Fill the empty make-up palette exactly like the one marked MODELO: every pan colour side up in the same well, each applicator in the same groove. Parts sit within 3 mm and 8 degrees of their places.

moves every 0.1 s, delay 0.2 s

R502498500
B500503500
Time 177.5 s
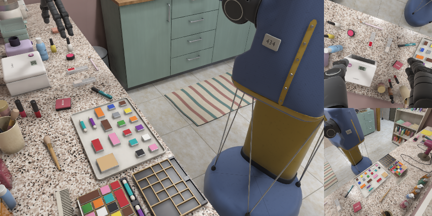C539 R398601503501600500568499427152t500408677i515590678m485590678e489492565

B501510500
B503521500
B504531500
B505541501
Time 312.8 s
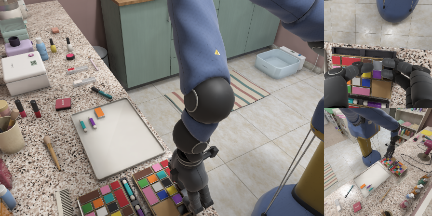C539 R521660352504599513549509413018t500478659i515519660m485519661e513512431

R502501501494500502500
R501501503492500503500
R502500502492500502500
R502499501495500501500
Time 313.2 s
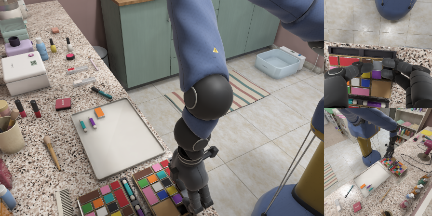C539 R521661352502600506549504413018t500478659i515519660m485519661e512513438

hold
hold
R501499499t500505497i500497499m500496498
R501500500t500501499i500499499m500499499
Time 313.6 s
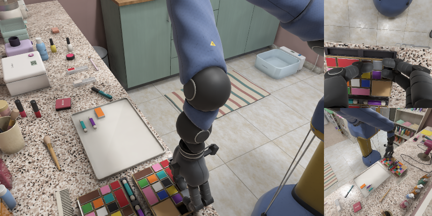C539 R521661352501600502549501413018t500478659i515519660m485519661e512515442

R501499500t500499500i500501500m500501500
R501496501t500497500i500502500m500502500
R499490502500497500500t500496500i500504500m500504500
R497484505500494500500t500497500i500504500m500505500
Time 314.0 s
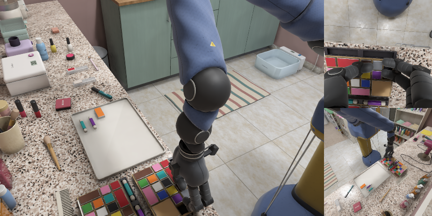C539 R521661352501600502549501413020t500477659i515520660m485519661e512514442

R490482514500489500500t500499500
R482482523500485501500m500501499e505498531
R473487532500483501500e504503539
R468491538500482500500t500501500e505505541
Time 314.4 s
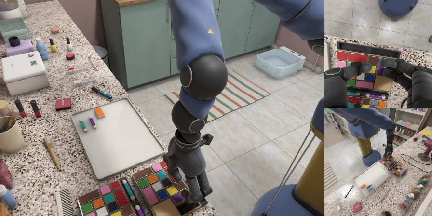C539 R516654358500600501561501421027t500474659i515523660m485524661e514512451

R466495540501482500500e505507541
R466497540501482501500e504511538
R467499540501482501500e505510536
R466499541501482501500e506509534
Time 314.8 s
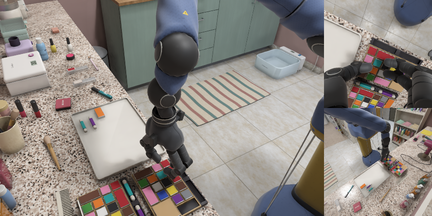C539 R501652374500600501580500440026t500475659i515524660m485523660e516515469

R466498541501483501500
R466498541501483501500
R466498540501482501500
R466498540501482501500
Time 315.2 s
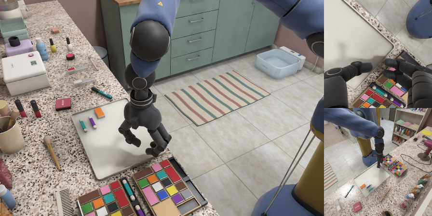C539 R486652392500600500593500464025t500475659i515524660m485523660e520518485

R466498541501483501500
R466498541501483501500
R466498541501482501500e504509517
R466498540501482501500
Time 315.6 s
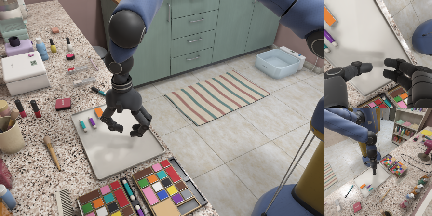C539 R471652409500600500599500489025t500475659i515524660m485523660e523521495

R465498540501482500500
R465498540501483501500
R468500538501483501500
R471502535501482501500
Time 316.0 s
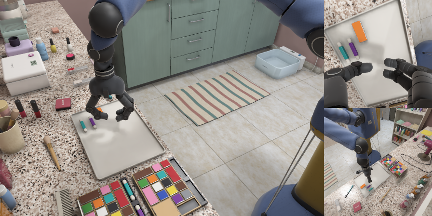C539 R456652426501600500599499516025t500475659i515524660m485523660e525523501

R476504529501482501500
R482506523501483501500
R489506514501487501500
R494505508500491501500
